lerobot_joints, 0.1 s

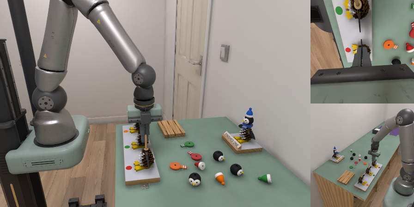R joints -2 13 -27 130 10 39 57, 375 -143 112, 0 0 -100, 100 0 0, 2. Torso joints 481. Base. Camera 303 -783 485, 16 92 -35, 99 -17 0
{"j1.pos": -1.6, "j2.pos": 12.8, "j3.pos": -27.1, "j4.pos": 130.4, "j5.pos": 9.7, "j6.pos": 38.6, "j7.pos": 57.4, "grip.pos": 2, "t1.pos": 480.8, "forward.pos": 0.0, "left.pos": 0.0, "turn_left.pos": 0.0}

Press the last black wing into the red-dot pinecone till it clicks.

{"j1.pos": -1.3, "j2.pos": 13.6, "j3.pos": -26.8, "j4.pos": 130.8, "j5.pos": 10.3, "j6.pos": 37.6, "j7.pos": 56.8, "grip.pos": 0, "t1.pos": 480.8, "forward.pos": 0.0, "left.pos": 0.1, "turn_left.pos": 0.0}
